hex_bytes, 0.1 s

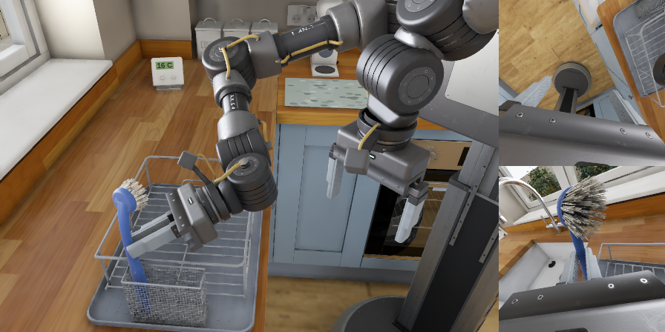R -177 458 430, -88 30 -37, -35 12 93, 15. L 170 384 428, 0 100 0, -65 0 76, 110. Camera 613, 0 58 81, 100 0 0

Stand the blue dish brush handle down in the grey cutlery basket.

800800800800800800FED800800800800800800000
